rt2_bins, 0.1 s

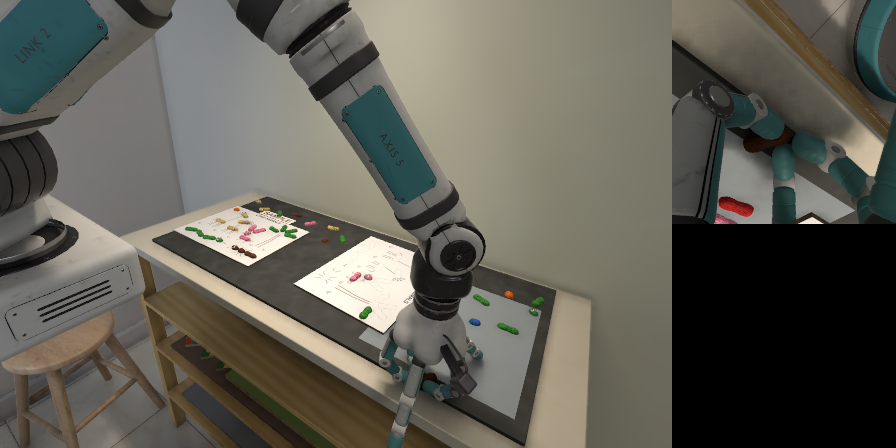R 381 -443 8, -1 0 -100, 19 98 0, 13, tips 0 -14 133, 112 -36 130, 8 11 133, -9 12 132, -112 -36 130. Base. Camera -5 -543 453, 74 52 -43, 58 -81 3

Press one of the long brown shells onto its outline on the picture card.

0 128 128 128 128 128 128 240 128 128 128 127 129 129 128 128 128 128 127 128 128 128 128 128 128 128
